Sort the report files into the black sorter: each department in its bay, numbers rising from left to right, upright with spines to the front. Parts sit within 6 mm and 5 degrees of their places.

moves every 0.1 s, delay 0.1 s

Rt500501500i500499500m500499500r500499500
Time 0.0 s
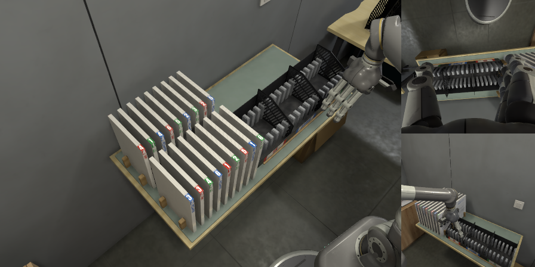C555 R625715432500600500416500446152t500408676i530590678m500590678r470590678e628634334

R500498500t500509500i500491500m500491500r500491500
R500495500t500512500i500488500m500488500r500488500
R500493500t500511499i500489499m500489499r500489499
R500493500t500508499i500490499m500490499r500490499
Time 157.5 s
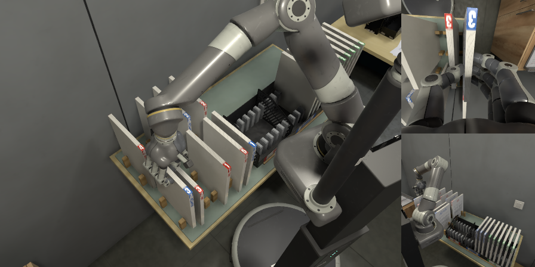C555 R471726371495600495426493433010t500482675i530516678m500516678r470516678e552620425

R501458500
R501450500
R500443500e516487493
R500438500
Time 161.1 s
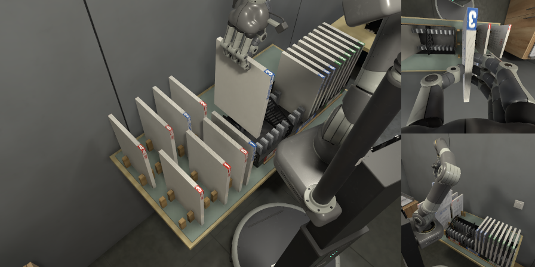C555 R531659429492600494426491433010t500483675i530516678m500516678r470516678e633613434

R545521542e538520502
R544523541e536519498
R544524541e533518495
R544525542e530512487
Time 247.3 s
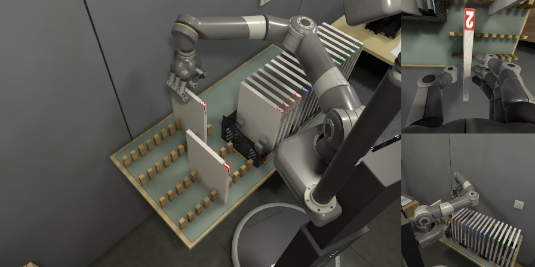C555 R482738468495600495426493433022t500476676i530522678m500521678r470522679e583683481

Rt500505500m500495500r500494500
Rt500505500i500494500m500495500r500494500
Rt500500499i500499500m500495500r500499500
Rt500502499i500499499m500499500r500498499
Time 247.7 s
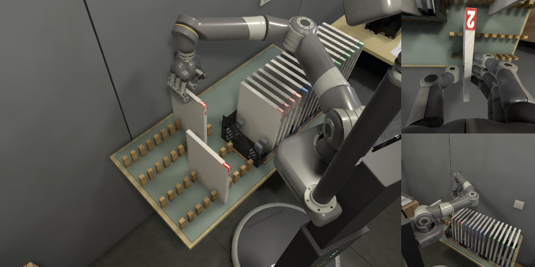C555 R482739468495600495426493433013t500480676i530516679m500516678r470516679e583684481

Rt500510496i500495497m500497498r500494497
Rt500519492i500491496m500493496r500490496
Rt500524489i500489495m500490495r500488495
R501499500t500522490i500489496m500490496
R501494500r500488495
R500488500e498495499
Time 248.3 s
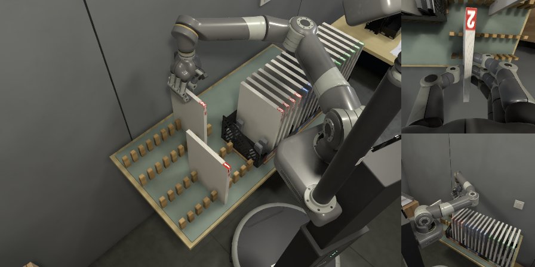C555 R482739468495600495426493433010t500481675i530515678m500515677r470515678e583684481

R500478500e497489498
R500471500e500486498
R500472500e500486498
R501480500500500500500e500488498
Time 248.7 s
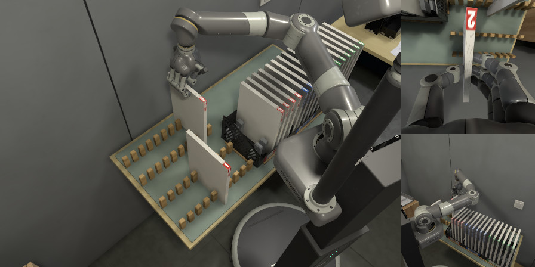C555 R482731468494600495426493433010t500481675i530515678m500515677r470515678e583680481

R500489500e502493499
Re501496499
hold
hold
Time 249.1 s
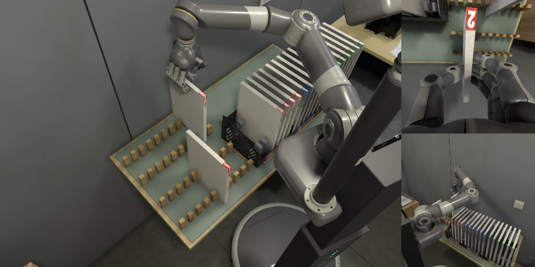C555 R482725468494600495426493433010t500481675i530515678m500515677r470515678e583677480

R503486499499500500500
R506473499
R513462497500500501500e510480498
R520458494500500501500e515478498
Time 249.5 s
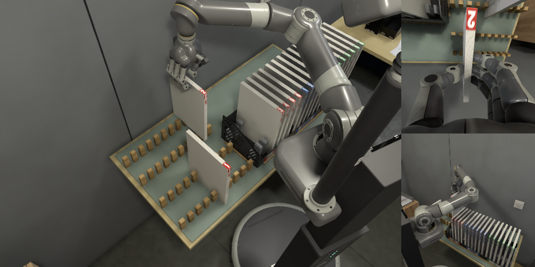C555 R483720468494600494426492433010t500481675i530515678m500515677r470515678e583673479

R530456491e524476498
R539456489e531475497
R547461487e538479497
R553468486e544485497
